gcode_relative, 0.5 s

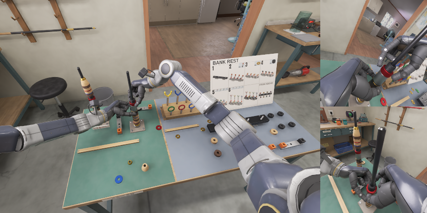R 618 2 185, -25 43 -87, 86 50 0, 19, tips 15 23 124, 15 71 126, 6 44 74, -10 40 66, -22 39 59. L 619 10 128, -9 -92 -38, -100 10 0, 14, tips 15 -25 125, 15 -65 126, 6 -45 63, -10 -43 56, -22 -42 50. Base. Head -12 45. Camera 115 -17 647, 69 -15 -71, -21 -98 0

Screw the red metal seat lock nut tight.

T1 G91 G1 X-1.2 Y-1.1 Z-0.4 A0.0 B0.1 C-22.3 S0.0
T1 M100 (thumb) 0.9 10.4 -2.7
T1 M100 (index) 1.4 -11.4 -3.5
T1 M100 (middle) 0.1 -0.1 -3.2
T1 M100 (ring) 0.0 0.2 -2.7
T1 M100 (little) 0.8 0.0 -3.0
T2 G91 G1 X0.0 Y0.0 Z0.0 A0.0 B0.0 C0.0 S0.2
